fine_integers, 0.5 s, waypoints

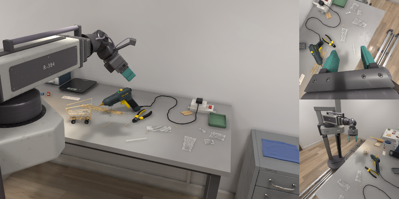R 540 192 320, 65 -20 -73, -29 -96 0, 60. Base. Camera -108 -730 694, 59 70 -39, 78 -62 7
54044,19186,32006,27969,-4190,10946,6000,0,0,0

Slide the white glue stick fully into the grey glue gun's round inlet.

54061,19178,19268,27952,-4192,10981,6000,-9,14,-2
